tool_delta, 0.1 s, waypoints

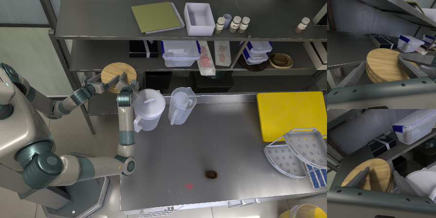R -78 1138 818, 4 49 87, 82 49 -31, 91. L -207 1138 828, 46 35 82, 87 -38 -33, 123. Camera 1523, 9 87 48, 99 -11 0

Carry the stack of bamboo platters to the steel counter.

R476538399497505511496 L457578436479493503495
